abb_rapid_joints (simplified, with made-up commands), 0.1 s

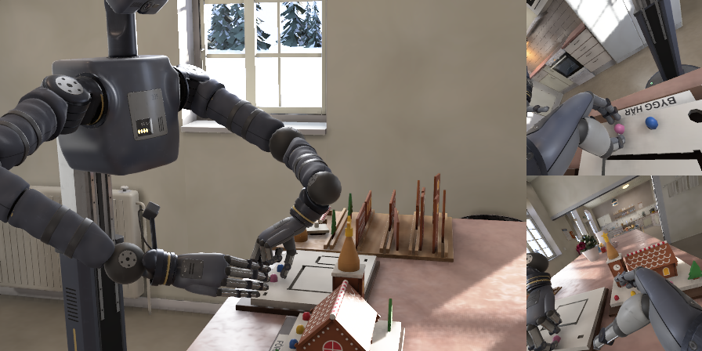R joints 53 70 -89 96 -145 -22 -84, 533 -235 1024, 13 89 -44, 98 -4 20, 96, tips 15 -12 123, 21 106 124, 4 106 125, -13 107 122, -28 104 102. L joints 64 7 -77 57 102 -88 -99, 486 -28 947, -2 -3 -100, 82 58 -3, 25, tips 15 -27 124, 24 -67 125, 7 -68 125, -10 -41 60, -21 -39 55. Torso joints 824. Base. Camera 1211 -1238 1480, -51 83 -22, 85 52 -2
T_ROB_R: MoveAbsJ [53.4,70.0,-89.4,96.2,-144.8,-22.0,-84.4], v10, fine, tool0;
T_ROB_R: g_MoveTo 96.0;
T_ROB_R: Set_thumb [15.0,-12.0,123.1];
T_ROB_R: Set_index [21.1,105.7,124.2];
T_ROB_R: Set_middle [4.0,106.4,125.3];
T_ROB_R: Set_ring [-12.5,106.7,121.6];
T_ROB_R: Set_little [-28.1,104.4,102.2];
T_ROB_L: MoveAbsJ [63.8,7.0,-77.1,57.4,101.6,-88.0,-98.8], v10, fine, tool0;
T_ROB_L: g_MoveTo 25.4;
T_ROB_L: Set_thumb [14.6,-26.9,124.0];
T_ROB_L: Set_index [23.8,-66.9,125.1];
T_ROB_L: Set_middle [6.5,-67.6,124.9];
T_ROB_L: Set_ring [-10.2,-41.5,60.3];
T_ROB_L: Set_little [-21.5,-39.2,55.0];
Set_torso [823.7];
Set_base [0.0,0.0,0.0];

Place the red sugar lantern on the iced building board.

T_ROB_R: Set_index [21.1,105.6,124.3];
T_ROB_R: Set_ring [-12.6,106.7,121.6];
T_ROB_L: MoveAbsJ [64.8,8.1,-76.1,60.1,102.1,-89.1,-96.7], v150, fine, tool0;
T_ROB_L: g_MoveTo 34.9;
T_ROB_L: Set_thumb [14.6,-21.5,124.1];
T_ROB_L: Set_index [23.8,-71.4,125.1];
T_ROB_L: Set_middle [6.5,-72.0,124.9];
T_ROB_L: Set_ring [-10.2,-40.1,63.8];
T_ROB_L: Set_little [-21.5,-40.2,58.0];
